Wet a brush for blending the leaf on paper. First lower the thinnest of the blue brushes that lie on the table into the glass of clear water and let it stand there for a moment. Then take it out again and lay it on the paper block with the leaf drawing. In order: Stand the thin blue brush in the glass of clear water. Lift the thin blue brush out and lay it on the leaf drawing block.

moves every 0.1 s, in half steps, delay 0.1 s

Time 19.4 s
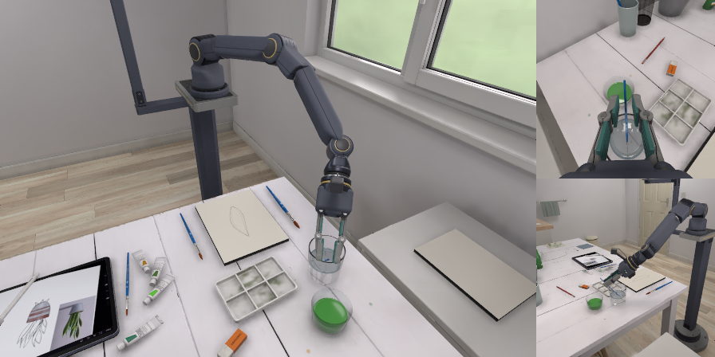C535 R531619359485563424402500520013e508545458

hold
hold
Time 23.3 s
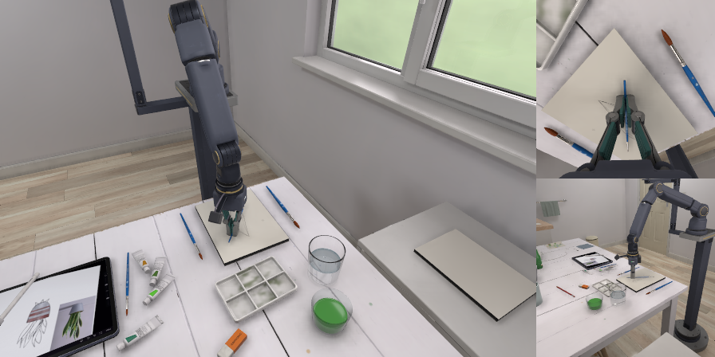C535 R479643401500600500402500520002e458526440

hold
hold
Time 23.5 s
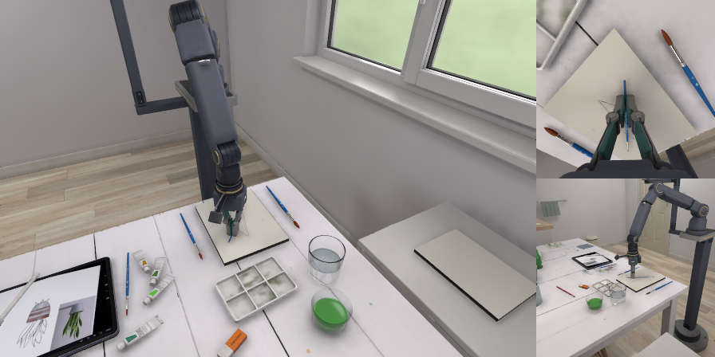C535 R479643401500600500402500520002e458526440

hold
hold
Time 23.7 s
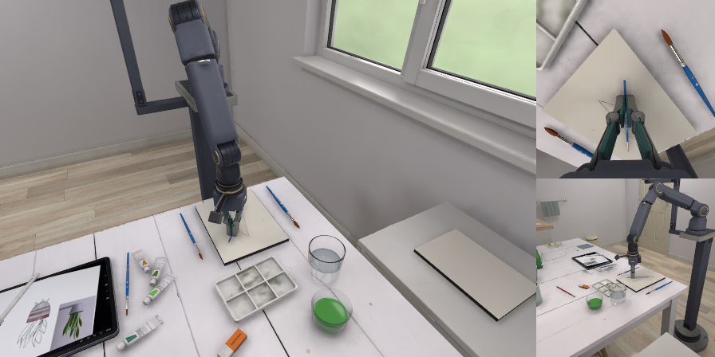C535 R479643401500600500402500520002e458526440

hold
hold
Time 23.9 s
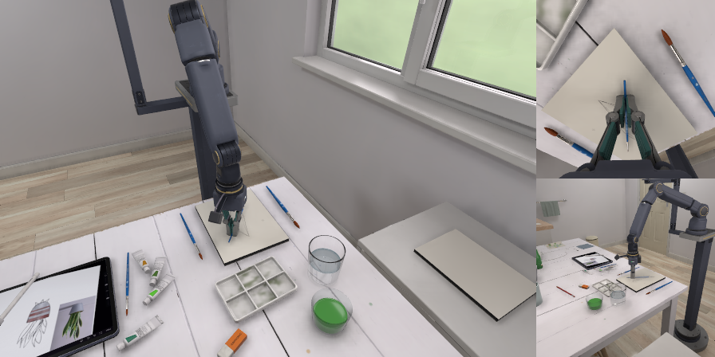C535 R479643401500600500402500520002e458526440

hold
hold
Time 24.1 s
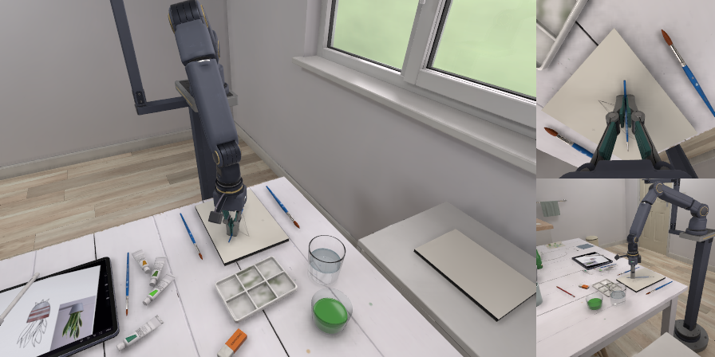C535 R478643401500600500402500520004e458526440

hold
hold
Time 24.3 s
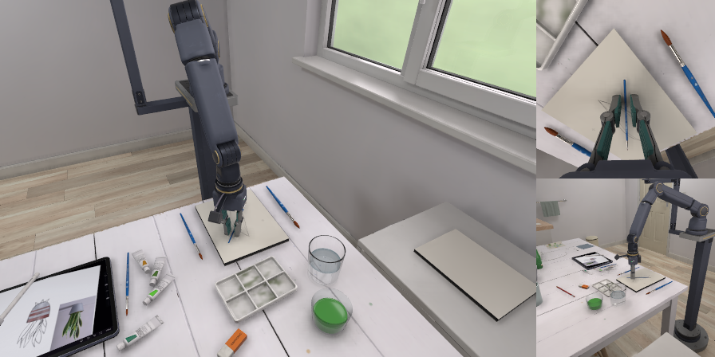C535 R478643401500600500402500520016e458526440

hold
R500498500
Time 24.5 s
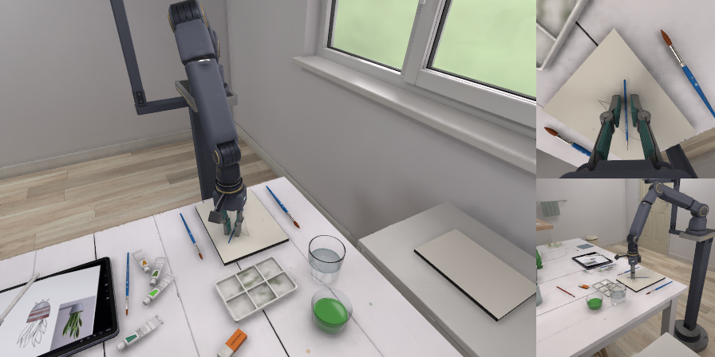C535 R478643401500600500402500520016e458526440

R500488500
R500468500500500500540
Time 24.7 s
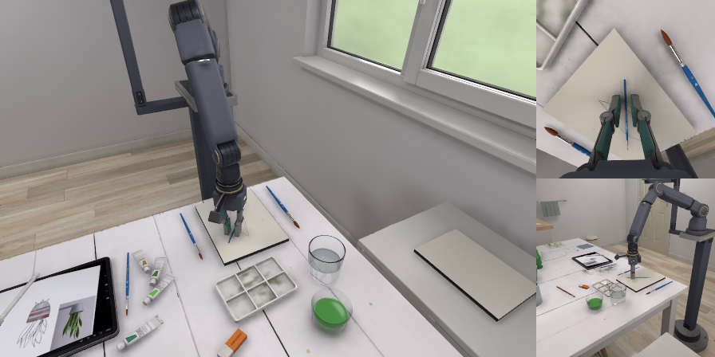C535 R478643401500600500402500520016e457525440

R500448500500500500540
R500432500500500500540e495452524
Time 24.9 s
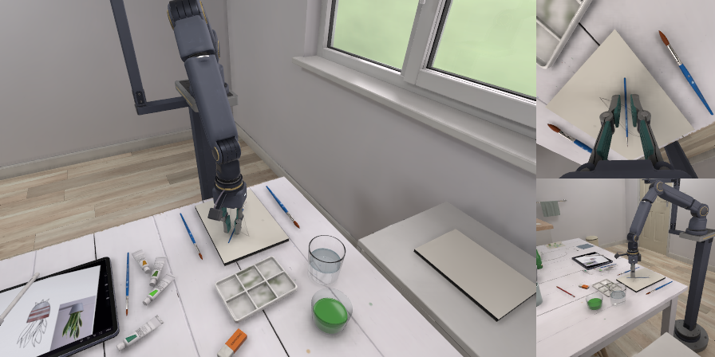C535 R479638401500600500402500520016e456521442

R500418500502500500540e494446530
R500418500502500500538
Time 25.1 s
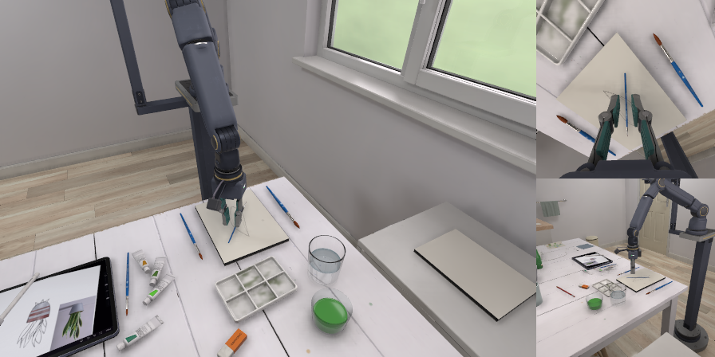C535 R479632401500600499402500520022e456518444

R500426498
R500444500
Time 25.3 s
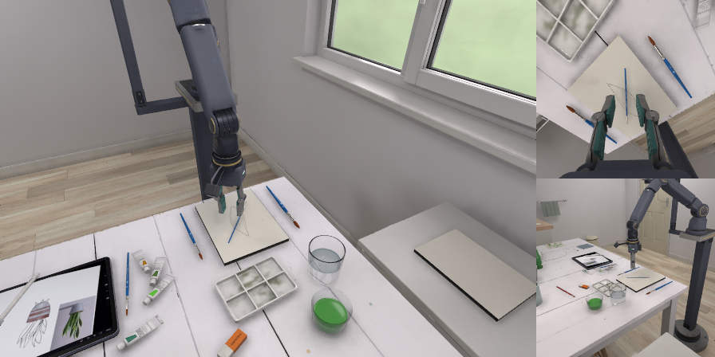C535 R479621401500600500402500520043e455509449

R500464500
R500480500
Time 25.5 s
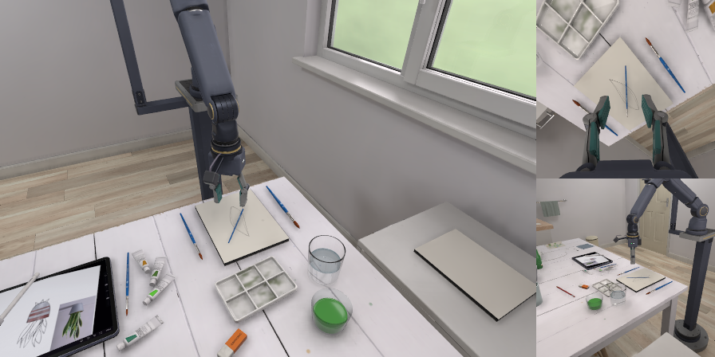C535 R479616401500600500402500520056e454508450

R500492500
hold
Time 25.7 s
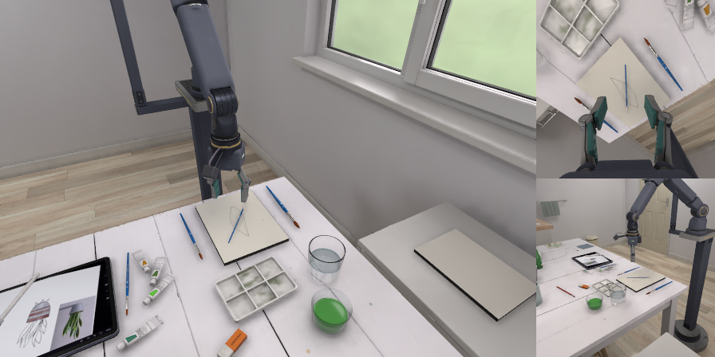C535 R479613401500600500402500520060e454506451

hold
hold
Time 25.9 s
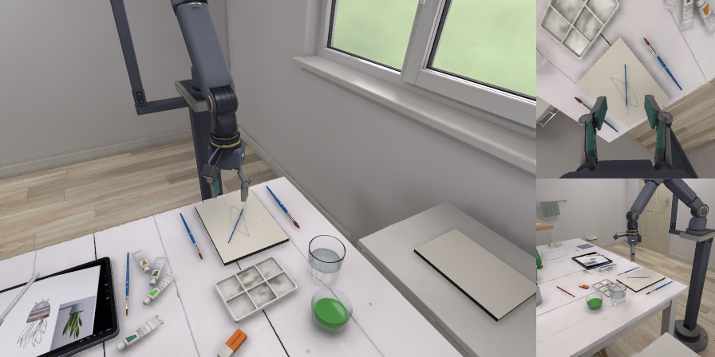C535 R478613401500600500402500520060e454506451

hold
hold
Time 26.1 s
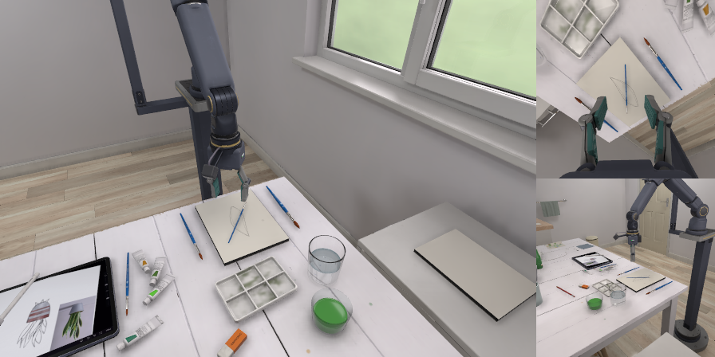C535 R479613401500600500402500520060e454506451

hold
hold
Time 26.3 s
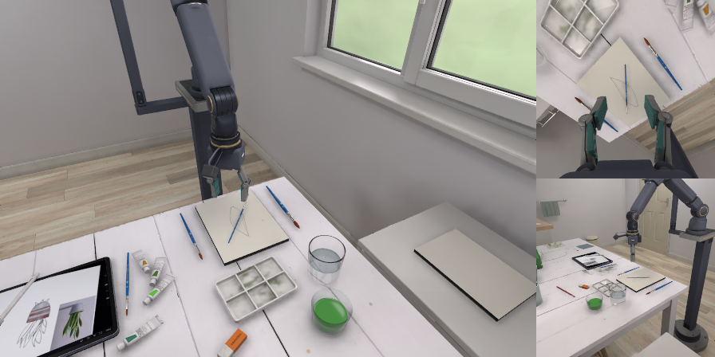C535 R479613401500600500402500520060e454506451

hold
hold
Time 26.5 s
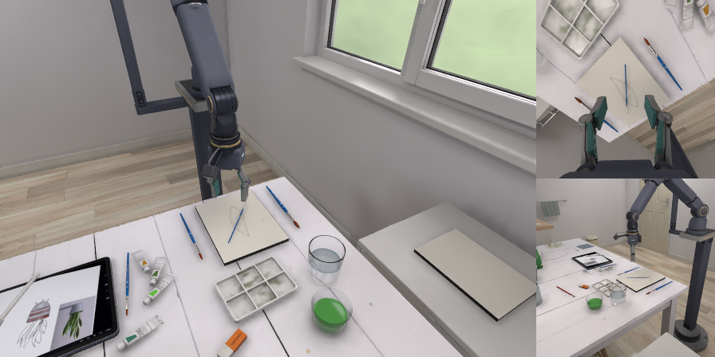C535 R479613401500600500402500520060e454506451

hold
hold
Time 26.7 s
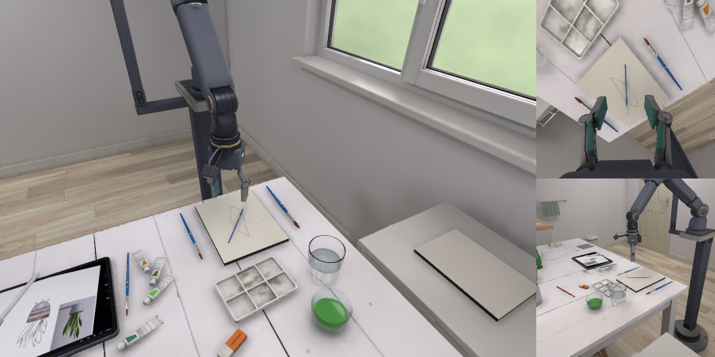C535 R479613401500600500402500520060e454506451

hold
hold
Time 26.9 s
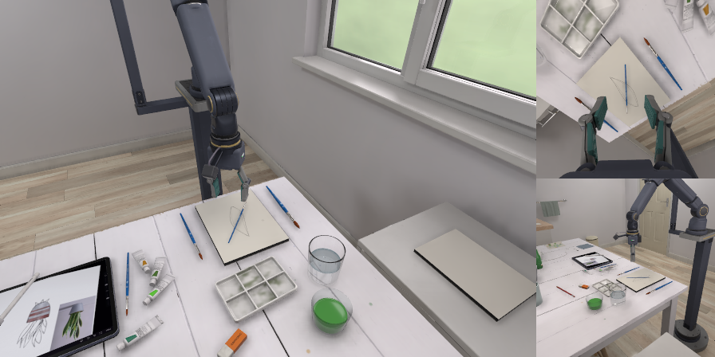C535 R479613401500600500402500520060e454506451

hold
hold
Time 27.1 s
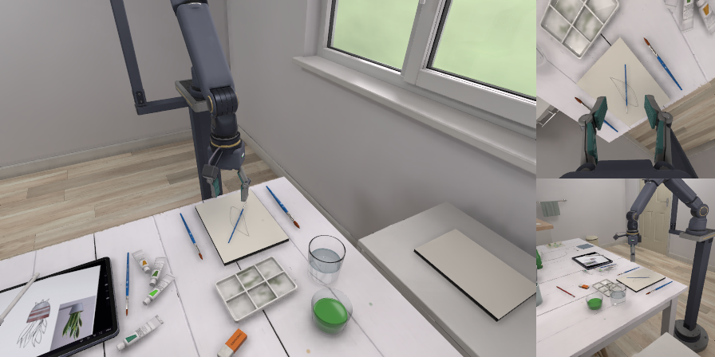C535 R479613401500600500402500520060e454506451

done
